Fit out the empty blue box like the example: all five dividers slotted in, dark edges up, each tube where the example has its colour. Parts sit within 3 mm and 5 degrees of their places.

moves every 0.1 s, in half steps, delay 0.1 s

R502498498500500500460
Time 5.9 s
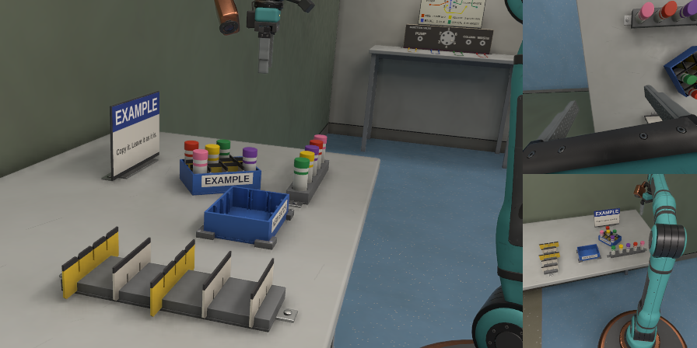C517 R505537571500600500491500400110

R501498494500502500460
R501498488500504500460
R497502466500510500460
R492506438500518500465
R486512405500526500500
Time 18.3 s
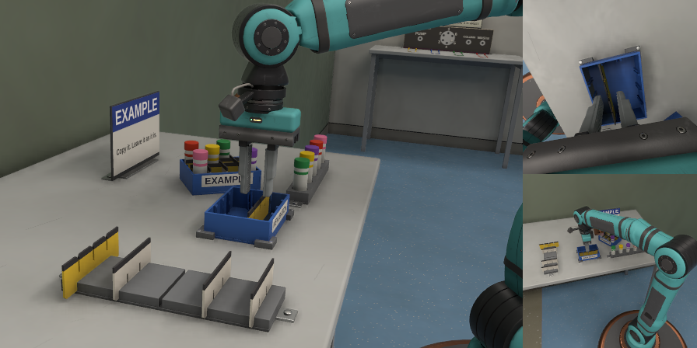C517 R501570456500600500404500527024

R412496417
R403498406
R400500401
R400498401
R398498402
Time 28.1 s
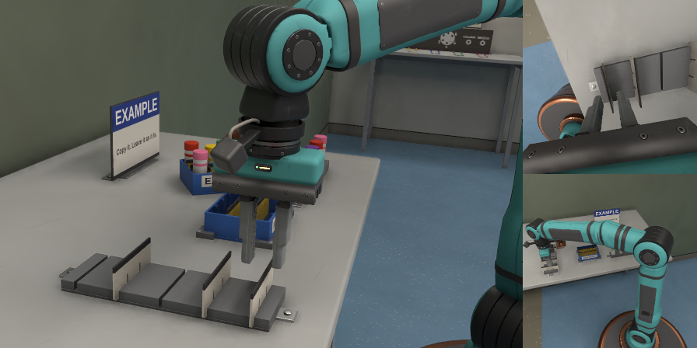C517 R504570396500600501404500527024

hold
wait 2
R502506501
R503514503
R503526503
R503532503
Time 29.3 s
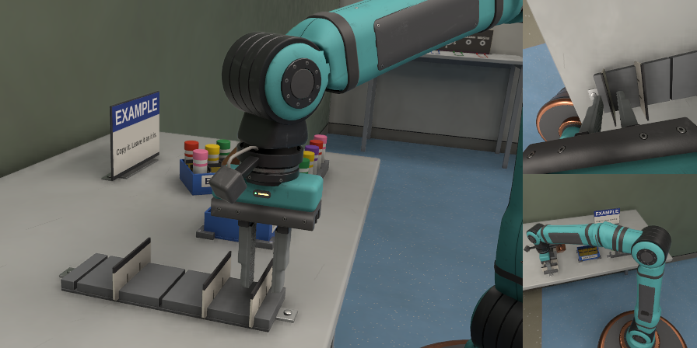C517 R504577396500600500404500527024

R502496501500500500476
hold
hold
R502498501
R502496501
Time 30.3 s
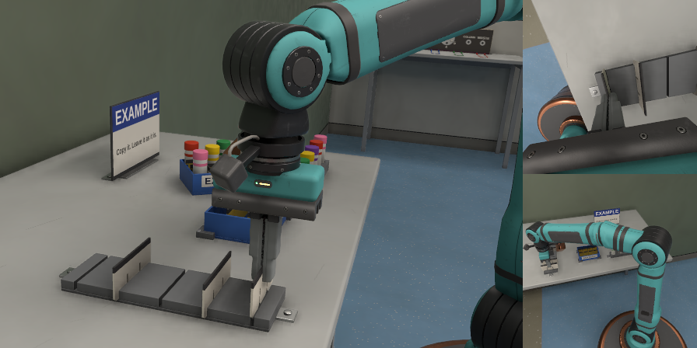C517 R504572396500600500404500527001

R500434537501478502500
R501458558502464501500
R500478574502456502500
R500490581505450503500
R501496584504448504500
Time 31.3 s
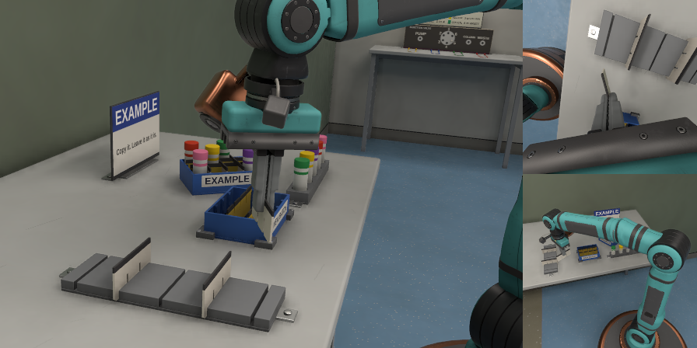C517 R504562422496600503405498469001

R499496585505446504500
R501498584505446503500
R500498585505448503500
R501498585505448503500
R500498584505448504500
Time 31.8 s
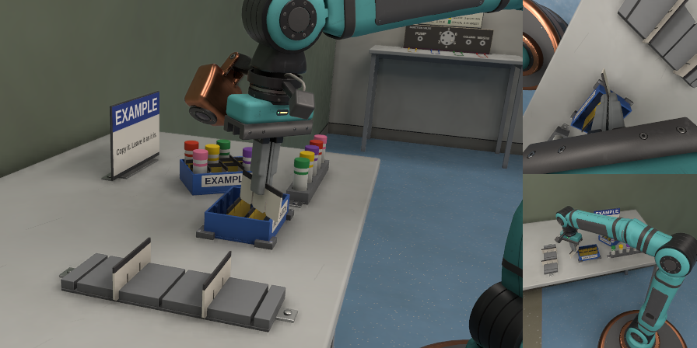C517 R503562439493600504423498437001

R499496584504448504500
R498498583506448503500
R500498584505448503500
R501498584505448504500
R500500581504448503500
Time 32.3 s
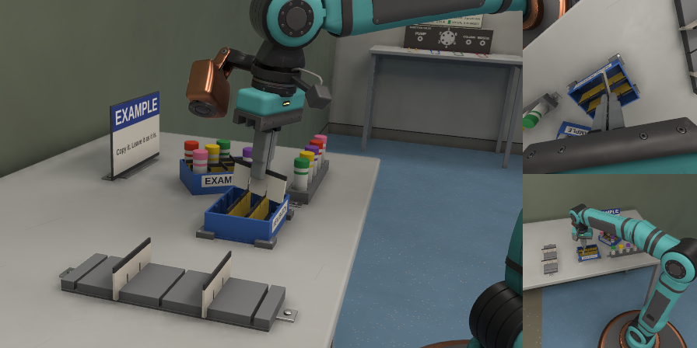C517 R503563455489599504450498413001

R500502575505452502500
R500506558504462500500
R501506539502476501500
hold
R502500508500496502500
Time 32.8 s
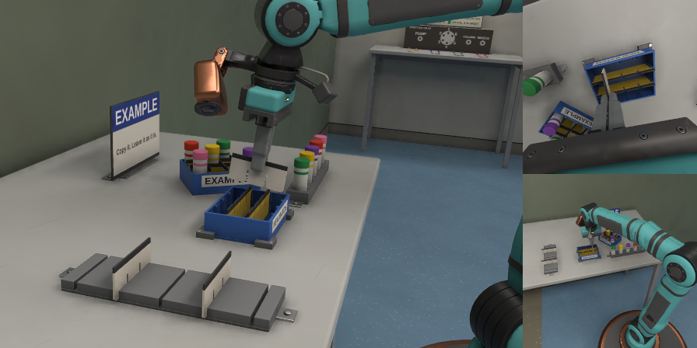C517 R503564466488599503472500404001

hold
hold
hold
R502508500
R502516500
R502524500
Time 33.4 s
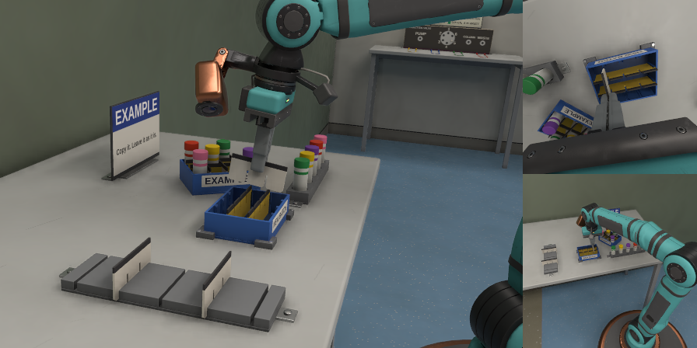C517 R503565466487599503473500404001

R502524500
R504520499500500498500
R504516499
R504514499499500492500
R502514502498500488500
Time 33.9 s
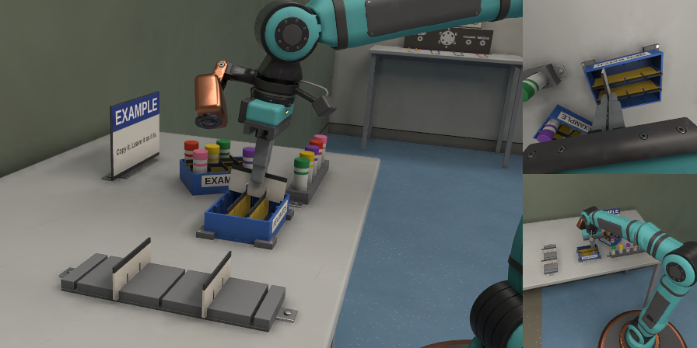C517 R503569466488599503473500404001

R500520502495500485500
R500526502495498483500
R500532500495498485500
R500538500497500488500
R500536500
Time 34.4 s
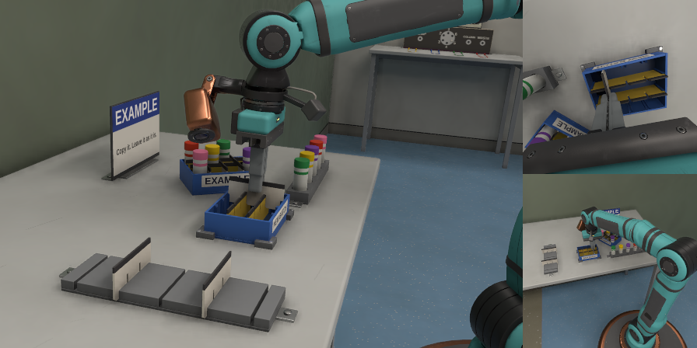C517 R502574466498600500473500404001

R501532502499500496500
R501520502
hold
hold
R502506499500500500523
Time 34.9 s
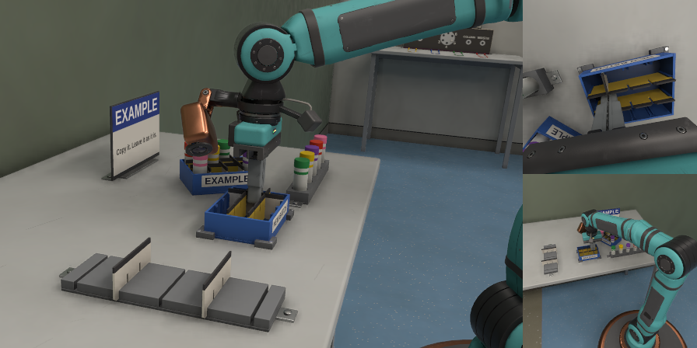C517 R502577467500600500473500404001

hold
hold
hold
hold
R502488501
R502476501
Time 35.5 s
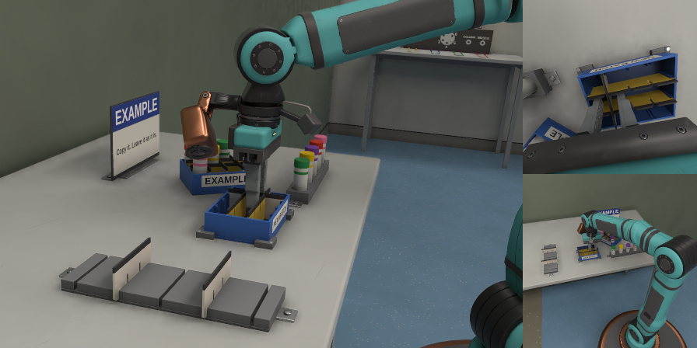C517 R502578466500600500473500404024

R502456501
R501444498500502500500
R498450484500512500500
R495468466500522500500
R493484446500536500500
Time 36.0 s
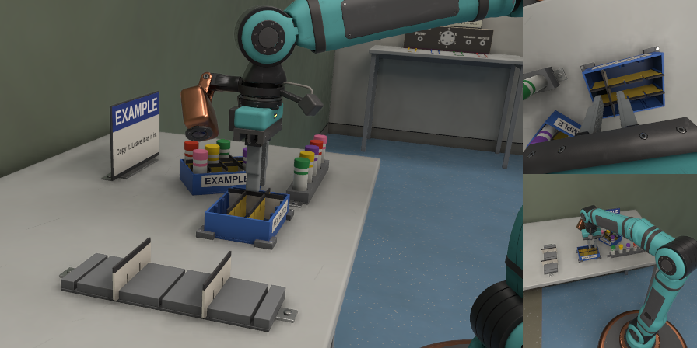C517 R502570465500600500469500405024

R491494434500544500500
R490498424500550500500
R491498423500552500500
R491498421500554500500
R490496421500554500500
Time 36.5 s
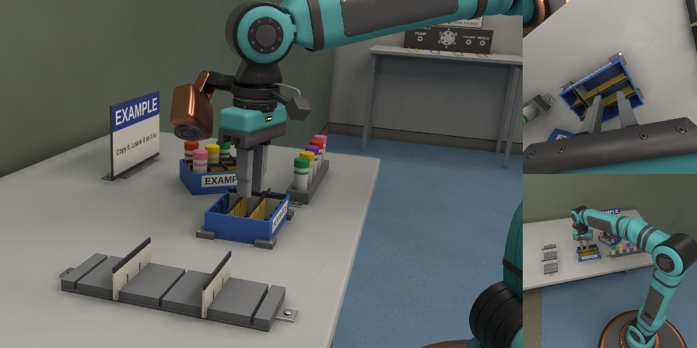C517 R500569452500600500443500418024

R490498420500554500500
R490498421500552500500
R490498422499552501500
R490498423497552500500
R488498422497554500500
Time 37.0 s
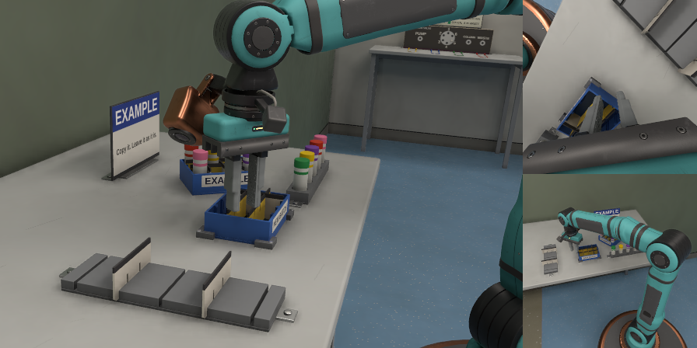C517 R497569436500600501417500444024

R488498421498554499500
R490496420500554500500
R491498422500552500500
R491498423500552500500
R490498423500552500500
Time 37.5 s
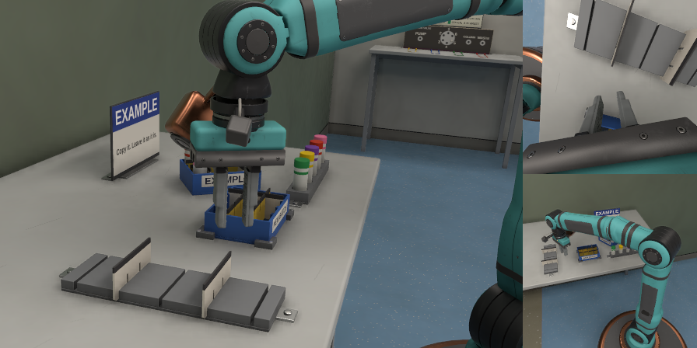C517 R495569421500600500403500477024

R489498422498552500500
R490498422498552500500
R490500423498552500500
R490502428500548500500
R493502446500538500500
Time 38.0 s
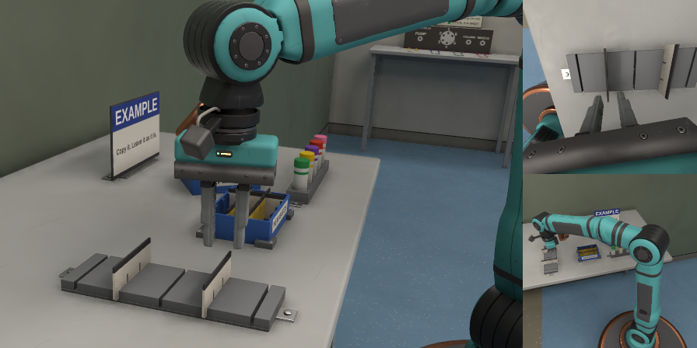C517 R492570404500600500401500516024

R496502466500524500500
R500500484
hold
R502498499
hold
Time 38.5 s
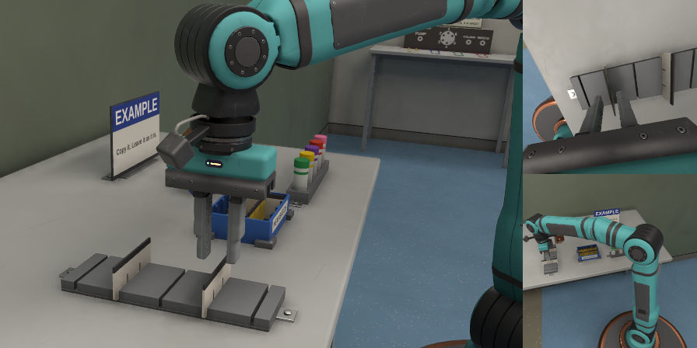C517 R492570399500600500404500527024

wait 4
R503496503
hold
hold
R502506501
R502514501
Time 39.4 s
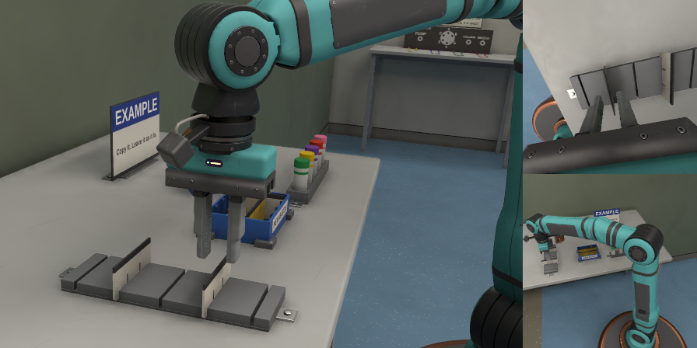C517 R492570399500600500404500527024

R502526501
R502532501
R502530501
R502522501
R502512501
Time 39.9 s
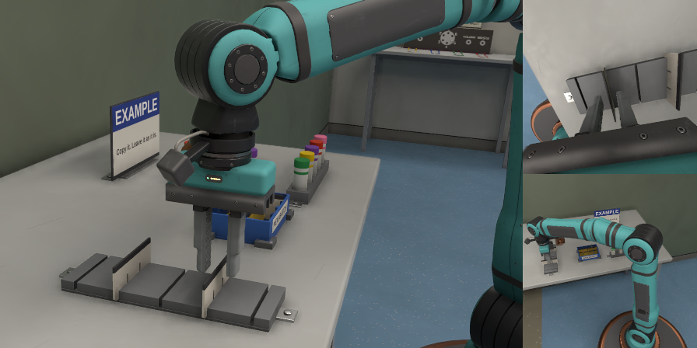C517 R492576399500600500404500527024

hold
hold
R502498501500500500476
hold
hold
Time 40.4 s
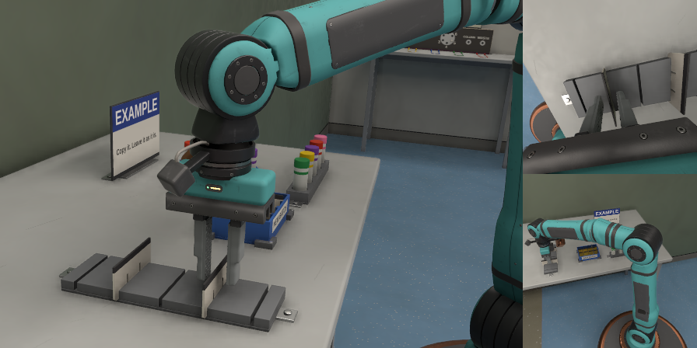C517 R492577399500600500404500527011

hold
R501494502
R501486502
R501472502
R503446503
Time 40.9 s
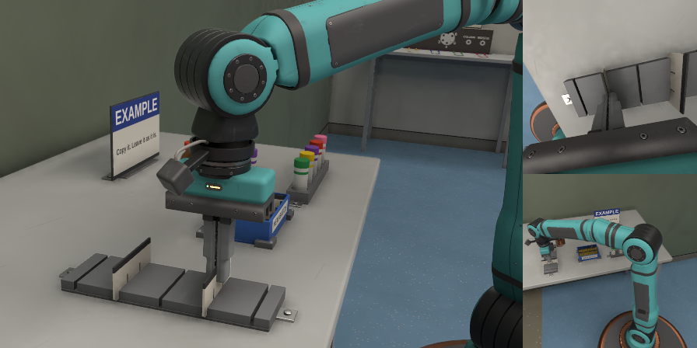C517 R492576399500600500404500527001

R504422507500496500500
R506420521501486502500
R508432537501474502500
R509458553503462503500
R511476563503454503500
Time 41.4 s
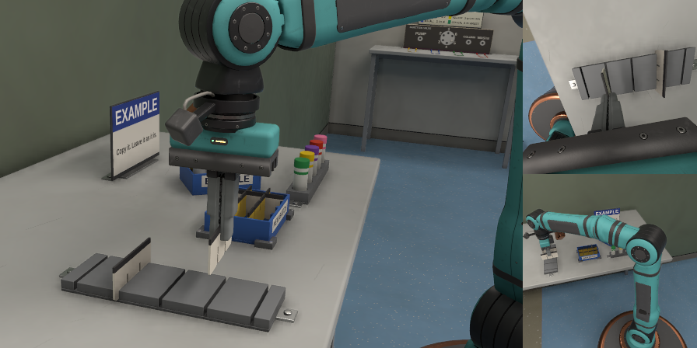C517 R492563404500600501401499516001

R511490569505450503500
R512496571504448502500
R513498572506448502500
R511498571506448502500
R512496570506448503500
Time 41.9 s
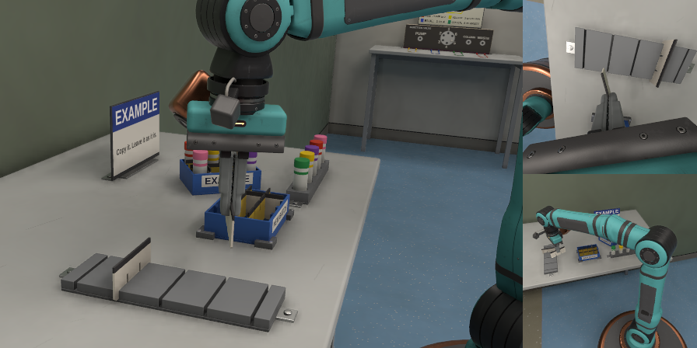C517 R494562416498600503401498485001

R512498572503448503500
R511498573503448503500
R513498572503448503500
R513496570505448503500
R513496570505448503500
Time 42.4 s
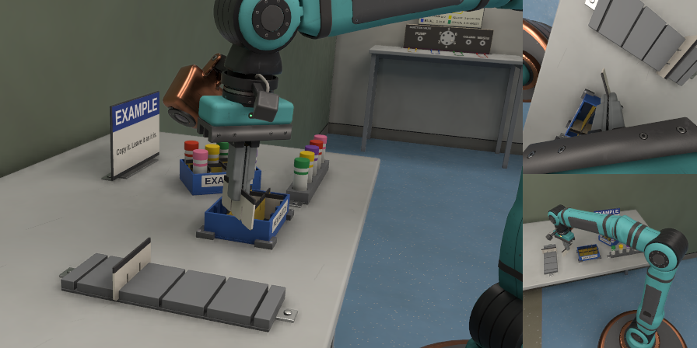C517 R496562429495600504413497451001

R513496570505448503500
R513498570505448504500
R513498570504448504500
R512498570505448503500
R511498570505448504500
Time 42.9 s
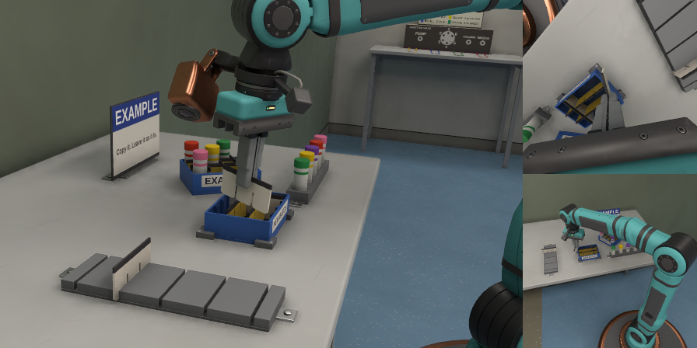C517 R498562443491599504436498423001

R511498569504448502500
R511500567504450503500
R511502563505454502500
R511506547503464503500
R507506531502476501500
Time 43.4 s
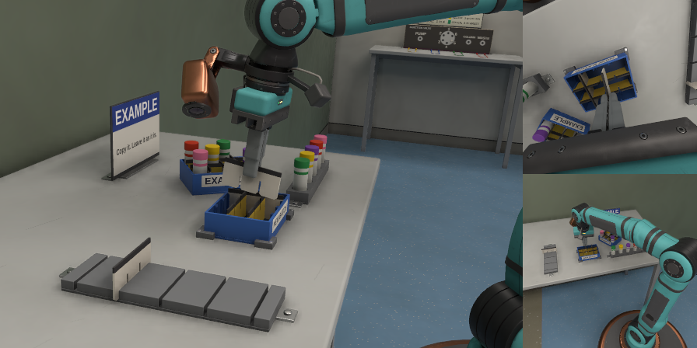C517 R500563457488599504468500405001

hold
hold
R502498502
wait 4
R502498500
hold
hold
R502508500
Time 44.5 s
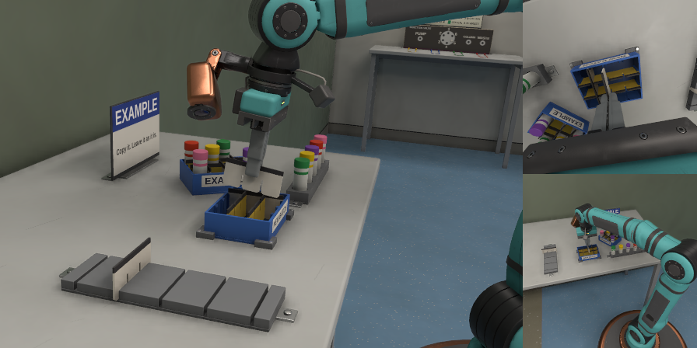C517 R500564459487599503473500404001

R500518500
R500524500
R500524500
R502520500
R506516499500500498500
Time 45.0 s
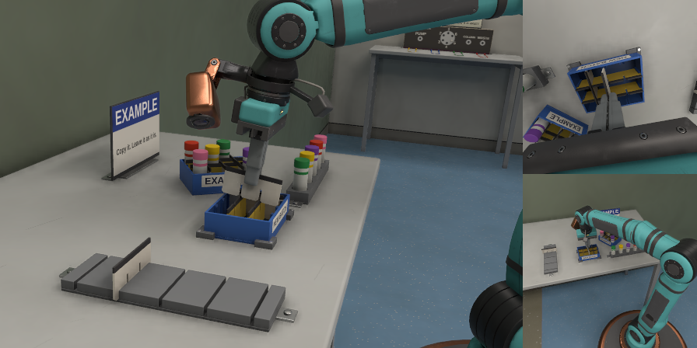C517 R500568459488599503473500404001

R506514499499500494500
R504514499496500489500
R502520500495500485500
R500528502494500481500
R500534502496500482500
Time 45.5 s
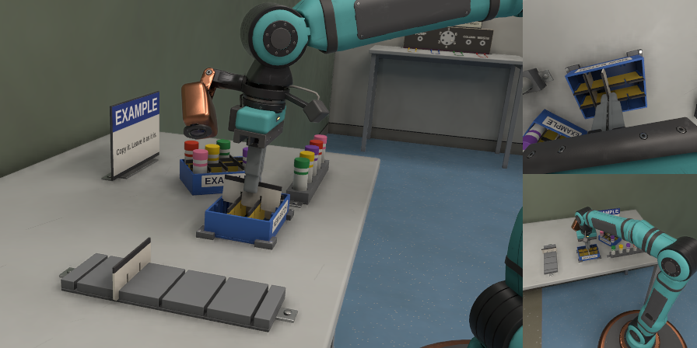C517 R500570459493600502473500404001

R500536502
R500536502498500492500
R502530499
R502522499
hold
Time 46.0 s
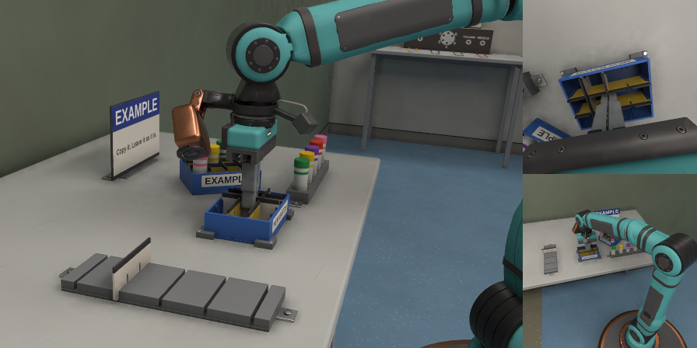C517 R500577459500600500473500404001

hold
hold
R502506501500500500523
hold
hold
hold
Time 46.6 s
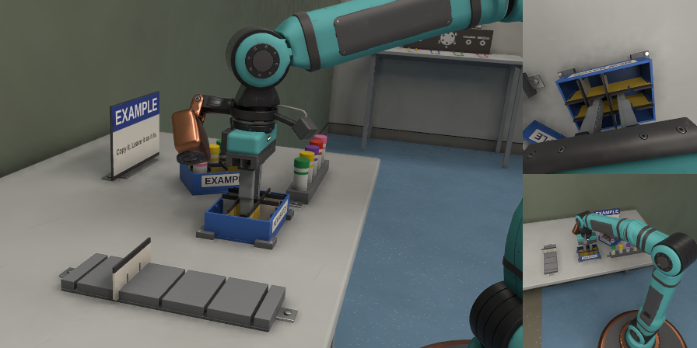C517 R500578459500600500473500404024

R502490499
R502482499
R502466499
R502448499
R498446494500504500500
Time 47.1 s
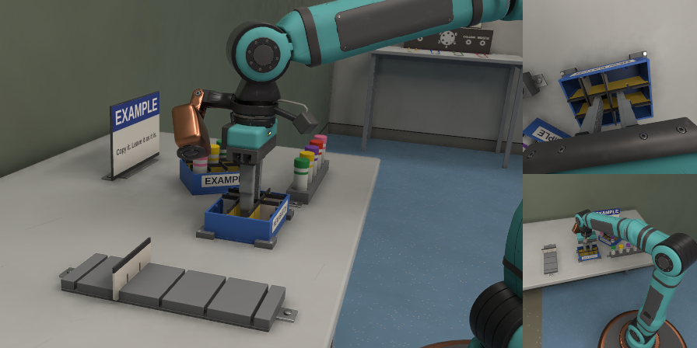C517 R500576459500600500473500404024

R492458486500512500500
R482478472500524500500
R473492458500538500500
R465496446500548500500
R463498439500552500500
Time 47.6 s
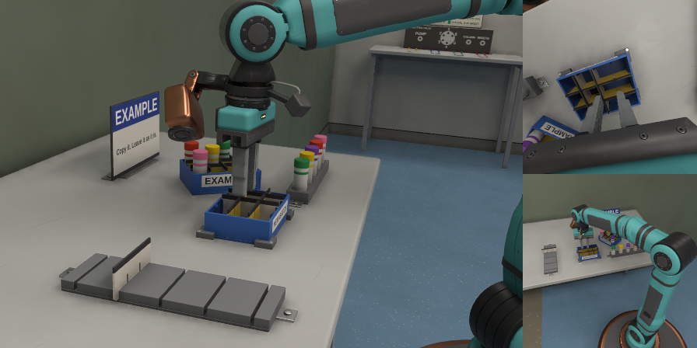C517 R496570453500600500457500410024

R462496438500554500500
R463498438500554500500
R462498439500554500500
R462498438498552501500
R462498437499552501500
